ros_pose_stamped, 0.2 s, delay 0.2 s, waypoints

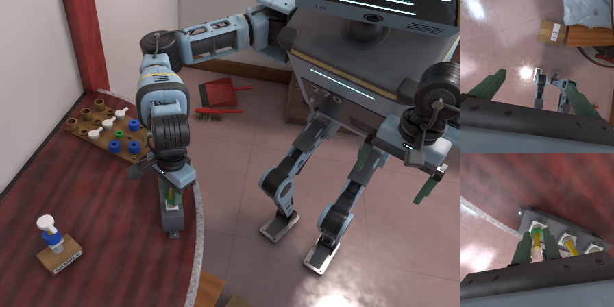R 583 -185 97, 1 0 -100, -5 -100 0, 23. L 378 206 298, 0 0 -100, 0 -100 0, 110. Base. Camera 961 229 805, -59 -40 -70, -63 77 9
right_pose: {position: {x: 0.5825, y: -0.1847, z: 0.0972}, orientation: {x: 1.000, y: -0.027, z: 0.007, w: 0.001}}
right_gripper: {position: 0.0228}
left_pose: {position: {x: 0.3780, y: 0.2061, z: 0.2978}, orientation: {x: 1.000, y: 0.000, z: 0.001, w: 0.000}}
left_gripper: {position: 0.1100}
base: {forward: 0.0000, left: 0.0000, turn_left: 0.000}

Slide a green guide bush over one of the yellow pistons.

right_pose: {position: {x: 0.5817, y: -0.1850, z: 0.0769}, orientation: {x: 1.000, y: -0.028, z: -0.004, w: 0.005}}
right_gripper: {position: 0.0088}
left_pose: {position: {x: 0.3799, y: 0.2058, z: 0.2972}, orientation: {x: 1.000, y: 0.000, z: 0.000, w: 0.000}}
